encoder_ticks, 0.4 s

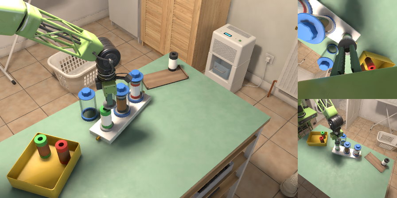R joints 7 40 90 0 50 -168, 918 -100 179, 0 -1 -100, -31 -95 1, 15. Torso joints 658. Base. Camera 520 -896 1054, 43 58 -69, 82 -58 3
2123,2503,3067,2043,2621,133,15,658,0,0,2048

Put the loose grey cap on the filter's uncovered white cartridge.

2114,2490,3091,2044,2613,135,0,658,0,0,2048
